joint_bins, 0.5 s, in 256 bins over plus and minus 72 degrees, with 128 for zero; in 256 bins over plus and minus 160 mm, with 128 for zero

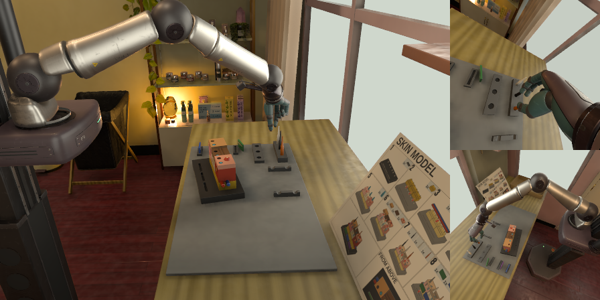R joints -9 72 24 54 19 35 -72, 672 331 146, 1 5 -100, 33 94 5, 20, tips 15 29 124, 24 64 125, 6 64 125, -10 40 66, -22 39 59. Torso joints 857. Base. Camera 516 -834 615, -1 90 -43, 100 -1 -4

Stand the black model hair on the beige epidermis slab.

109 129 105 122 132 111 170 53 128 128 128 128 128 128 128 128 128 128 128 128 128 128 128 128 128 128 128
